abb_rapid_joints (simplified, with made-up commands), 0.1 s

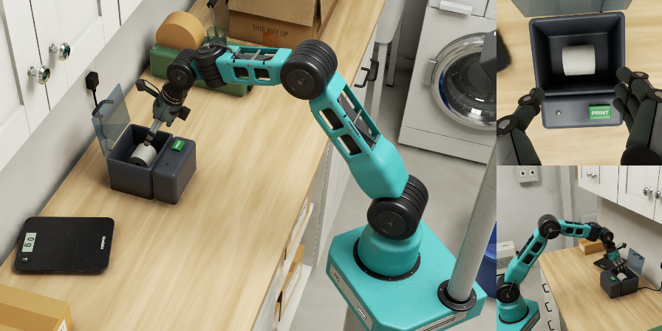R joints 50 33 81 -3 43 87, 425 -469 178, 27 -27 -92, -71 -71 0, 75, tips 0 -46 122, 19 45 123, 0 45 123, -19 45 123. Camera 914 961 1482, -34 -64 -69, -90 44 3
MoveAbsJ [50.3,33.2,81.5,-2.8,42.8,87.2], v10, fine, tool0;
g_MoveTo 75.5;
Set_thumb [0.0,-45.6,121.6];
Set_index [19.3,44.6,123.3];
Set_middle [0.0,44.6,123.3];
Set_ring [-19.3,44.6,123.3];

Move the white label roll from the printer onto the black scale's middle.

MoveAbsJ [50.1,35.8,81.7,-2.7,40.1,87.1], v150, fine, tool0;
g_MoveTo 68.9;
Set_thumb [0.0,-41.7,121.6];
Set_index [19.3,43.1,123.3];
Set_middle [0.0,43.1,123.3];
Set_ring [-19.3,43.1,123.3];
